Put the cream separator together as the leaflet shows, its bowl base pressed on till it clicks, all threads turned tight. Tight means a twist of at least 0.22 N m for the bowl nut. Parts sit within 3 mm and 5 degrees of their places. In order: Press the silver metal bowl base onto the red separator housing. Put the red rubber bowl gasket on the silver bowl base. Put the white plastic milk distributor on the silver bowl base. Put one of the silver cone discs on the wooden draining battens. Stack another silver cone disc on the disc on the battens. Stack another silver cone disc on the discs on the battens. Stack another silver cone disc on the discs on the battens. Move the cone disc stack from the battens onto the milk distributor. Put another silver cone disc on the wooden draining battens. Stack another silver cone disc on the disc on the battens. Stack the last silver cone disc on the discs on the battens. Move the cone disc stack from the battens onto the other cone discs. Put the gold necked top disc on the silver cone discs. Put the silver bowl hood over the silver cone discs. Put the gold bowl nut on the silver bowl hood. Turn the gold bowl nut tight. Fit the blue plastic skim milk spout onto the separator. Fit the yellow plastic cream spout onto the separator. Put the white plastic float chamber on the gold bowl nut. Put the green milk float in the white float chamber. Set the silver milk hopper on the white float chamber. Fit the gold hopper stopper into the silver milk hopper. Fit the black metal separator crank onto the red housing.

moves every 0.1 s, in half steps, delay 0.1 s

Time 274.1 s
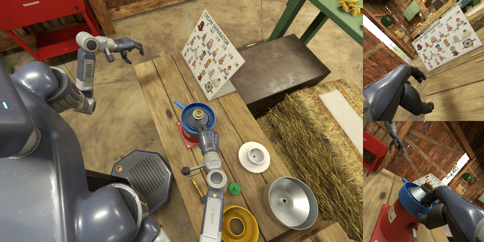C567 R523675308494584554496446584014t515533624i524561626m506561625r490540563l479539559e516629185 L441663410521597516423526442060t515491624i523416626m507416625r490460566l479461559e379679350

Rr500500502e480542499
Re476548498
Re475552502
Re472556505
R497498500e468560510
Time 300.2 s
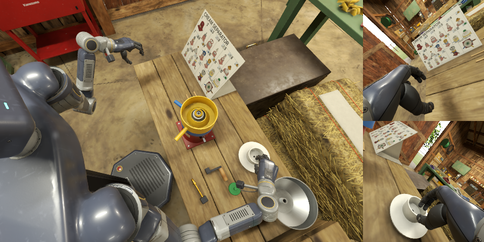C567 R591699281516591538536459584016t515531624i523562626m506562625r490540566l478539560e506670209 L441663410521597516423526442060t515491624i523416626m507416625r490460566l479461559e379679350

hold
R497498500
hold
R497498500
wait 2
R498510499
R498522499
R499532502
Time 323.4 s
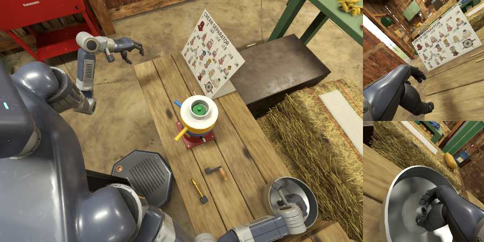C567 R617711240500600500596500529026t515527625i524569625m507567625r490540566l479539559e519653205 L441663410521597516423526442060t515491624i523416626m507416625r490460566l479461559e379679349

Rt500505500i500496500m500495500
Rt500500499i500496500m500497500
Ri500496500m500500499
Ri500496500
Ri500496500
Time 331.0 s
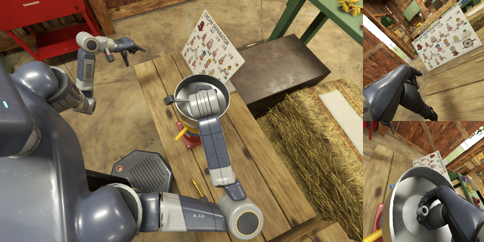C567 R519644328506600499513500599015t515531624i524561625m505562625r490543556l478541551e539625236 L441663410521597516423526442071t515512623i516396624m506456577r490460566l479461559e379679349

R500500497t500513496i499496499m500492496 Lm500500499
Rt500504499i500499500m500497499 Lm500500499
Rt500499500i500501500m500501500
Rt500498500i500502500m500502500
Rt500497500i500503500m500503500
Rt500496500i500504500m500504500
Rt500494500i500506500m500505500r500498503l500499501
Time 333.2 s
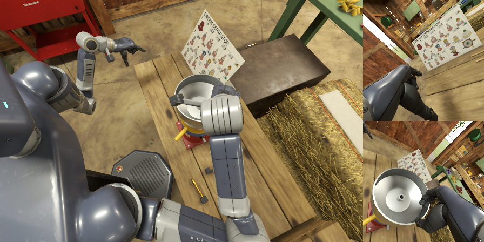C567 R530619308507600505533493594032t515524624i524570625m506570625r490540566l478539560e538614224 L441663410521597516423526442071t515512623i515396624m506456574r490460566l479461559e379679349

R546530408508526499500
R544546414507524498500
R542558417505524497500e443572422
R539566420505524497500e432576429
R538568425505522497500
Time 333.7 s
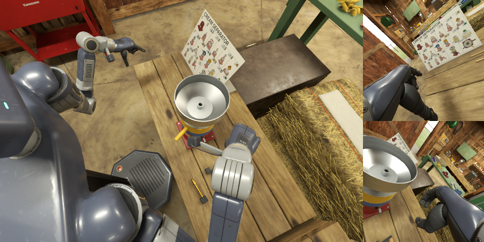C567 R543631284511599511555485583032t515524624i524570625m506570625r490540566l478539560e527632199 L441663410521597516423526442071t515512623i515396624m506456574r490460566l479461559e379679350

R537568426505520497500
R537568426505520497500
R537570426507520495500
R537568426507522495500e404572489
R535564430505520497500e414562503
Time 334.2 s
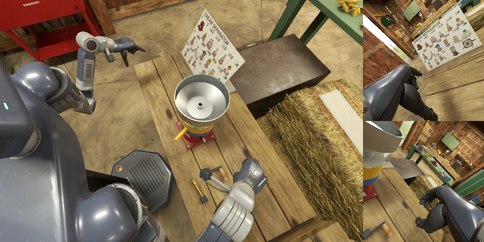C567 R554651264516598515569478569032t515524624i524570625m506570625r490540566l478539560e502657189 L441663410521597516423526442071t515512623i515396624m506456574r490460566l479461559e379679350

R532556438504518495500e430568533
R523542454503514497500e453562549
R513528472501508498500e474542543
R504512485500504500500e489520522
hold
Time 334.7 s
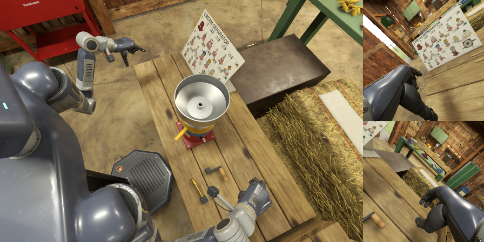C567 R561663251520597516577474559032t515524624i524570625m506570625r490540566l478539560e485673196 L441663410521597516423526442071t515512623i515396624m506456574r490460566l479461559e379679350

hold
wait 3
R499500502
hold
hold
hold
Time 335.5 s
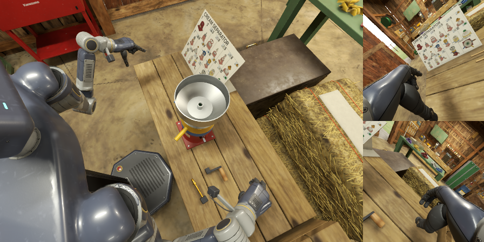C567 R561663251520597515577475558032t515524624i524570625m506570625r490540566l478539560e485673197 L441663410521597516423526442071t515512623i515396624m506456574r490460566l479461559e379679350

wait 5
L508492488t500489501i499506501
L521482476499502502500t500483501i499512501
L536470460t500485501i500512501
L548462446496502502500t500487500
L559456437494502500500t500493500i500508499
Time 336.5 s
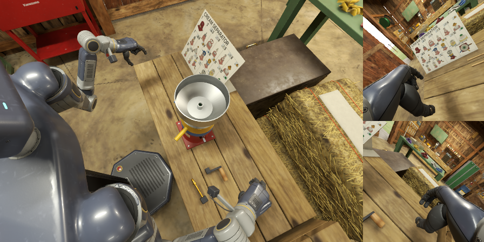C567 R561663251520597515577475558032t515524624i524570625m506570625r490540566l478539560e485673197 L447658404520597515422525442049t515496624i515409626m506456574r490460566l479461559e380678353

L561452434496502502500t500494500i500509499e520458575
L561450431496502502500t500495500i500509499e532446583
L562450430494502500500t500493500i500502500r500500499e552440584
L562450430494502500500t500498500i500502500r500501500e558426583
R498498499 L559450427494502500500t500498500i500505500r500500499e551402585
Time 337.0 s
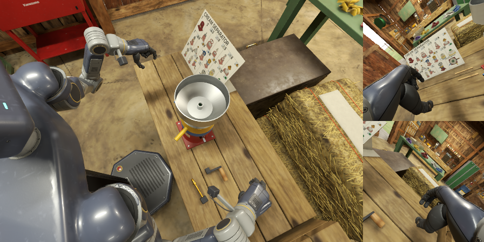C567 R561663251520597515577475558032t515524624i524570625m506570625r490540566l478539560e485674197 L465645385519598510421521443034t515486624i515418625m506456574r490460566l479461559e389666374

L556450424494502500500t501494499i501511499m500500497r500500498l500500498e549382581
L555452423494502500500t500501500i500499500m500500501r500499500l500500501e555372568
L552452423494502500500t500502500m500500501r500500501l500500501e559366551
L552452421494504500500e565366532
L552452421496504502500i500498500e566362514
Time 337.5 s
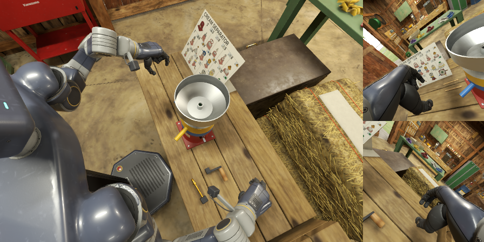C567 R561663251520597515577475558032t515524624i524570625m506570625r490540566l478539560e485673197 L481632364517598506420518443032t515486624i515420625m506456574r490460566l479461560e404633394

L552454421496502502500e568362494
L550458416494502500500e562370479
L548464415494502500500e564392468
L548472412494502500500e580430458
L546478408494502500500e590456450
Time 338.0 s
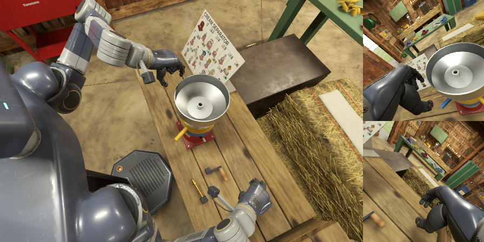C567 R561663251520597515577475558032t515524624i524570625m506570625r490540566l478539560e485673197 L495621341515599502418514444034t515487624i515419625m506456574r490460566l479461560e423596391

L542486407494502500500e589470445
L541492406494502500500e583474439
L539498405496502502500e578478433
L536502402496504502500e574486429
L535506404494504500500e566494428
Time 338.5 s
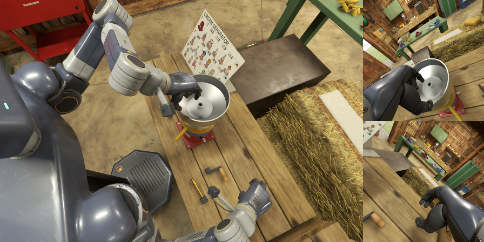C567 R561663251520597515577475558032t515524624i524570625m506570625r490540566l478539560e485673197 L508619314513599497417509445034t515487624i515419625m506456574r490460566l479461560e447587374

L535508404494502500500e561498426
L532516404494502500500e556504422
L528528408e549510424
L522552422497502500500e542524438
L516574435e536538452
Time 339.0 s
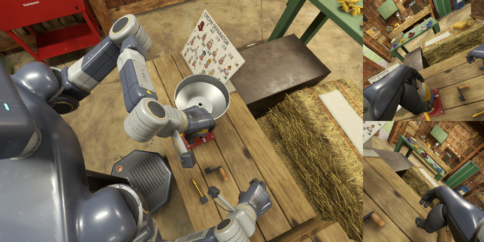C567 R562663251520597515577475558032t515524624i524570625m506570625r490540566l478539560e485673197 L517624287512599493416506447034t515487624i515419625m506456574r490460566l479461560e464587353

L511586444496500499500e531544458
L507588448496500499500e527548462
L509588450497502500500e525550458
L509590450497502500500e521546457
L507590448e518552457
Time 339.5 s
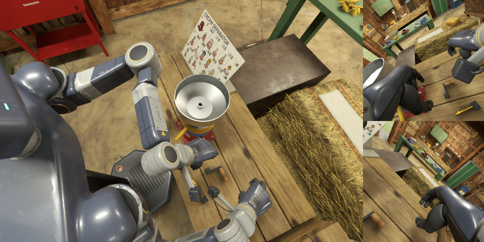C567 R561663251520597515577475558032t515524624i524570625m506570625r490540566l478539560e485673197 L521649272511599490415504447034t515487624i515419625m506456574r490460566l479461560e472598340

L507590448497500500500e516564453
L506590450497500500500e512562452
Re502500501 L507590451497502500500e507554451
L509590450497502500500e503552447
L507590448e498548446
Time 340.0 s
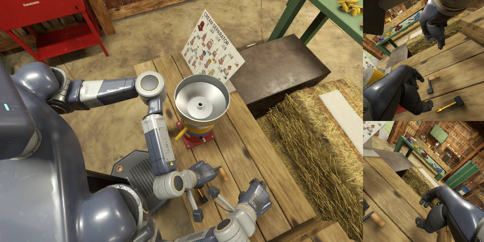C567 R562663251520597515577475558032t515524624i524570625m506570625r490540566l478539560e485673197 L524674257509599488414502448034t515487624i515419625m506456574r490460566l479461560e476614326

L507588448497500500500e494548445
L509586450496502499500e491550443
L508582454e487546441
L507574458497500500500e484538442
L505554470e485530456
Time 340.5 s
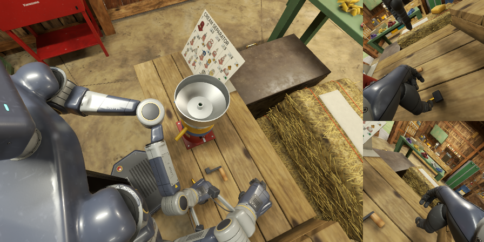C567 R562663251520597515577475558032t515524624i524570625m506570625r490540566l478539560e485673197 L527699243509599486414500449034t515487624i515419625m506456574r490460566l479461560e474627310

L503532481
L499514492
L498502499
hold
hold
hold
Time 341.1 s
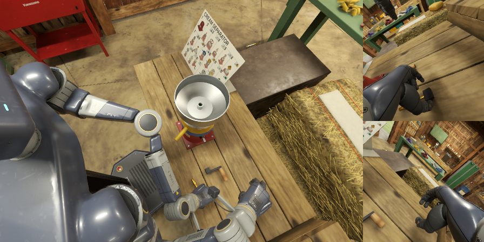C567 R561663251520597515577475558032t515524624i524570625m506570625r490540566l478539560e485673197 L528705240509599485414500449034t515487624i515419625m506456574r490460566l479461560e472632303

hold
hold
L496498502
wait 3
L497514500
L496530502
